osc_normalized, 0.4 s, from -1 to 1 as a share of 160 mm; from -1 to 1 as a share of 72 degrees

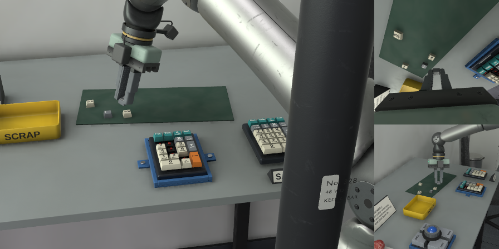R 673 255 63, -13 27 -96, -81 -59 -5, 17. Camera -424 318 647, 84 -15 -51, -18 -98 0

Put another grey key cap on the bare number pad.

[-0.562, -0.222, -0.001, -0.015, 0.050, 0.498, 0.75]
